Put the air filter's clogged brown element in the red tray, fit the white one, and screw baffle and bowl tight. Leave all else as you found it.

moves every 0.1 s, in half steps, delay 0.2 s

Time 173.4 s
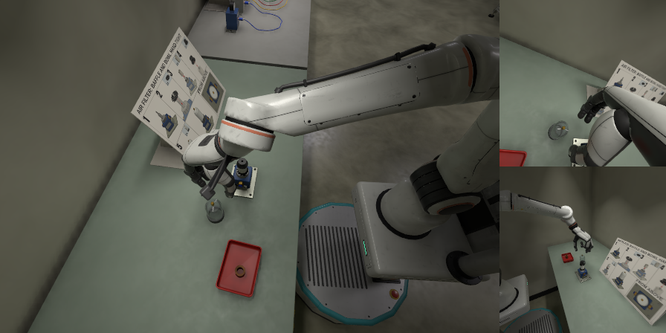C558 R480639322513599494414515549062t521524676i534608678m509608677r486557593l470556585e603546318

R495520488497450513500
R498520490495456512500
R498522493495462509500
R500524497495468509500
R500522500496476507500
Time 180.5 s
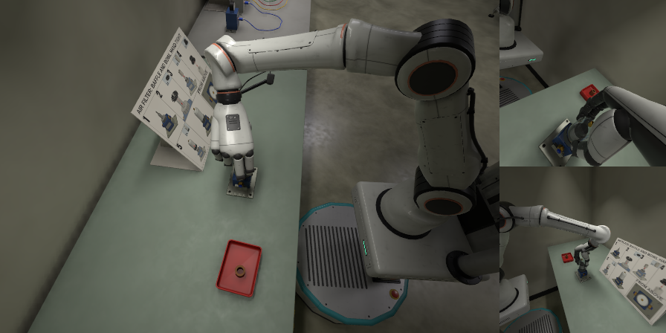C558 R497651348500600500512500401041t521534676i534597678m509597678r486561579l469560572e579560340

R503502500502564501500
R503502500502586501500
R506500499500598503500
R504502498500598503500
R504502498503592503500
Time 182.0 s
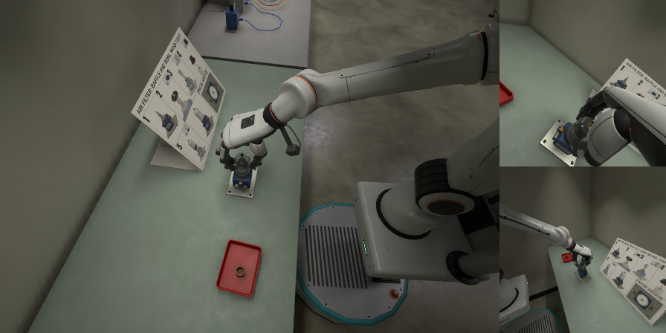C558 R497651348500600499400500508041t520535676i534597678m509597678r486561579l469560572e619544321

R503504500503530497500
R503504500503532497500
R503504500501534498500
R503504500501540498500
R503504500503544497500
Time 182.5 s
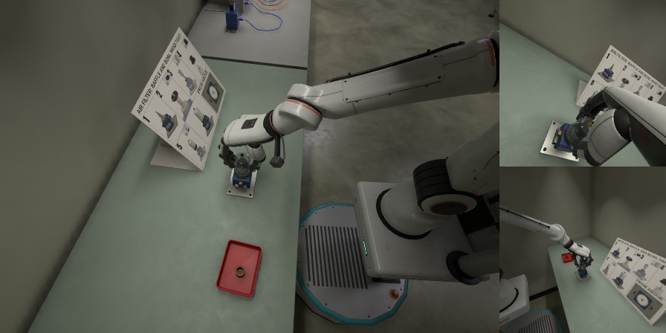C558 R497651348500600499407500538041t520535676i534597678m509597678r486561579l469560572e621544320

R503504500503554497500
R503504500503566500500
R502504501504578498500
R500502500503588497500
R499502502501596496500
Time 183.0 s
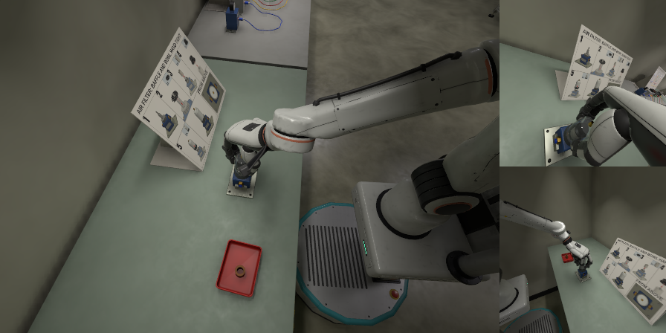C558 R497651348498600499441500581041t521535676i534597678m509597678r486561579l469560572e617544319

R499502502501600496500
R499502502501602496500
R500500500501604496500
R499500502500606497500
R499500502500606497500
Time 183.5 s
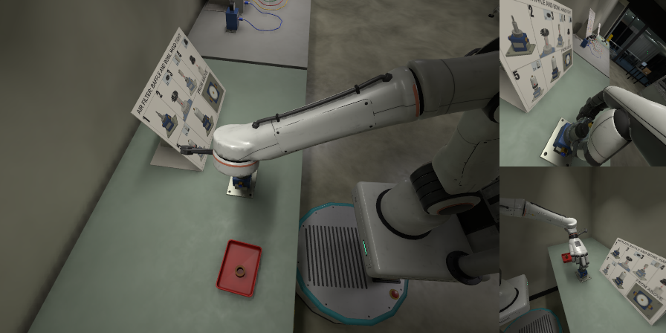C558 R497651348499600500529500596041t520534676i534597678m509597678r486561579l469560572e592550317

R500500503500606497500
R500500503498604499500
R500500503498606499500
R500500503498604499500t504511498m500494497
R500500503497604500500
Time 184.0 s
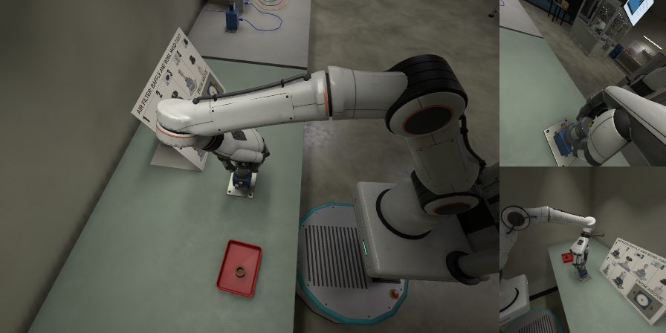C558 R497652348499600501593500536041t519534676i534597678m509597678r486561579l469560572e568564323

R502498501497598500500
R503494503497592500500
R503492503499586502500
R503490503499572502500
R502490501497540503500
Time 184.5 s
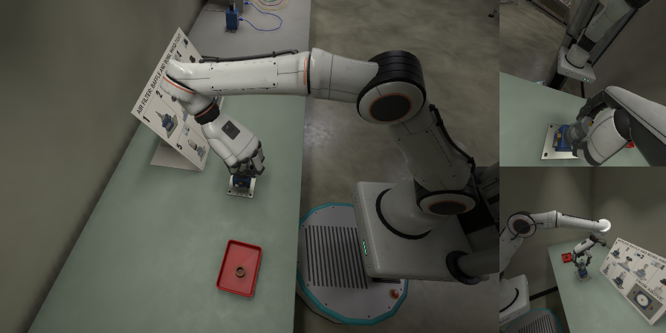C558 R497652348501600501579500439041t521535676i534598678m509598678r486561579l469560572e564570335

R502492501497514503500
hold
hold
R503494500499496502500t501506499i499495499m500495499
R503496500499494502500t500501500i500499500m500499500
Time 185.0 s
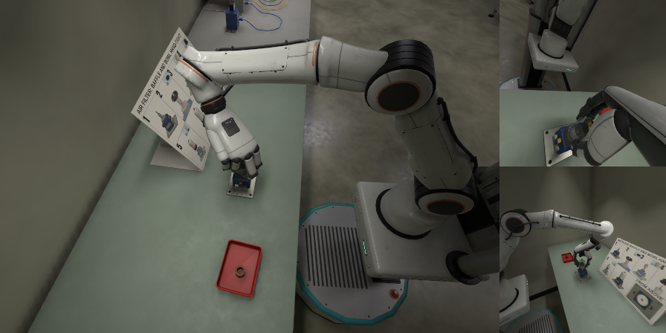C558 R497652348501600500561500421041t521535676i534598678m509598678r486561579l469560572e568567338

R503496500500494500500t500499500i500501500m500501500
R503498500500494500500t500499500i500502500m500502500
R503498500500484500500t500499500i500502500m500502500
R503498500500468500500t500498500i500503500m500503500
R501500498500446500500t500497500i500503500m500503500
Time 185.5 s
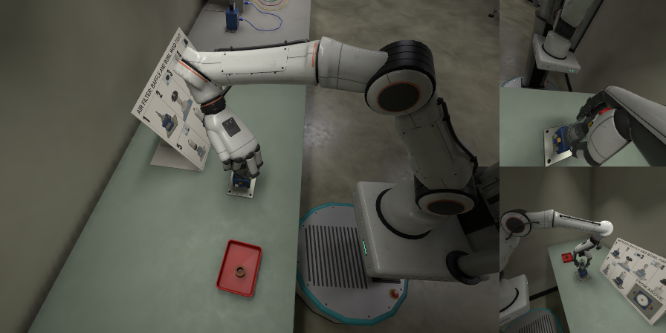C558 R497651348500600500566500425045t521533677i534600679m509600678r486561579l469560572e568567338

R501502498500424500500i500503500r500499501l500499501
R501500498501408498500r500498506l501497504
R501500498501398498500r500498505l502496506
R501500498503396500500r500498509l501499505
R504500498503394500500l500499503
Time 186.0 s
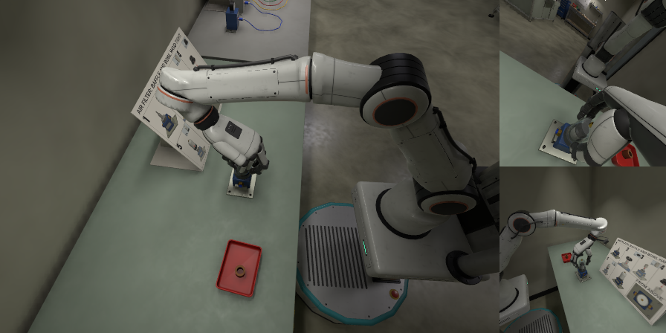C558 R497651348499600499598501480052t521530677i534604679m509603678r486559583l469557575e564569332

R504498498504394498500i500499500r500500505l500500502
R503498500503392500500r500500503l500500502
R502498501503394500500r500500503l501500502
R503496500503396500500l501500502
R503496500502394501500r500500502l501500502
